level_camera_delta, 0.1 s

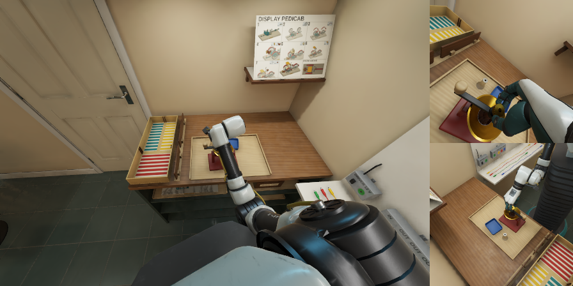R 46 547 499, 0 100 0, -9 0 100, 21, tips 16 29 124, 24 64 125, 5 64 124, -10 40 63, -21 40 56. Camera 1551, 0 74 67, 100 0 0

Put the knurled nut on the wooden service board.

R500500501500447500485t500520494i499491498m500492497r500500498l500500498
